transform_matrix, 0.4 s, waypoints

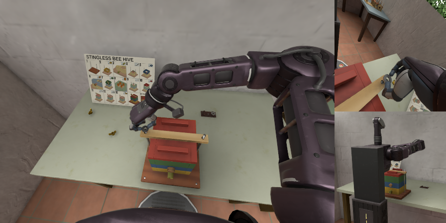R 338 102 259, 0 0 -100, -40 92 0, 10, tips 15 23 91, 15 53 92, 5 37 53, -9 35 47, -18 35 43. Base. Camera 125 5 645, 60 5 -80, 8 -100 0
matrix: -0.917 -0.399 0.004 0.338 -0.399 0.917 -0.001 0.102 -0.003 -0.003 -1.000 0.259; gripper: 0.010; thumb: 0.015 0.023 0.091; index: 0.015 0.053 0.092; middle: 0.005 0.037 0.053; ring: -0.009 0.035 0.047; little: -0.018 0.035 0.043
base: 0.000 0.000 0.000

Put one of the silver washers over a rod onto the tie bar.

matrix: -0.917 -0.398 0.003 0.340 -0.398 0.917 -0.002 0.103 -0.003 -0.003 -1.000 0.257; gripper: 0.000; thumb: 0.014 0.027 0.088; index: 0.016 0.046 0.089
